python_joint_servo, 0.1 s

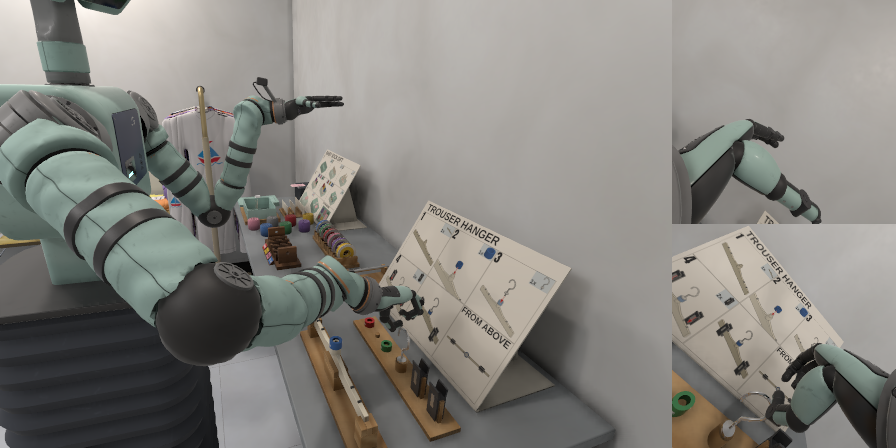R joints 43 54 -70 100 9 -59 108, 543 -225 120, 42 1 -91, 91 2 42, 7, tips 14 25 90, 15 53 91, 5 37 62. L joints 28 8 8 134 39 -77 109, 490 177 508, 64 -77 5, -76 -64 -10, 81, tips 13 10 103, 18 -89 104, 3 -89 105. Torso joints 443. Base. Camera 233 -756 539, 27 90 -34, 96 -28 2
right.servo_j([0.750, 0.947, -1.215, 1.740, 0.159, -1.027, 1.876])
right.gripper.move(0.007)
right.move_thumb(0.014, 0.025, 0.090)
right.move_index(0.015, 0.053, 0.091)
right.move_middle(0.005, 0.037, 0.062)
left.servo_j([0.495, 0.138, 0.138, 2.335, 0.675, -1.346, 1.898])
left.gripper.move(0.081)
left.move_thumb(0.013, 0.010, 0.103)
left.move_index(0.018, -0.089, 0.104)
left.move_middle(0.003, -0.089, 0.105)
torso.move(0.443)
base.move(0.000, 0.000, 0.000)

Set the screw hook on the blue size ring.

right.servo_j([0.732, 0.930, -1.217, 1.712, 0.114, -0.998, 1.884])
right.gripper.move(0.005)
right.move_thumb(0.014, 0.028, 0.089)
right.move_index(0.015, 0.050, 0.090)
right.move_middle(0.005, 0.037, 0.061)
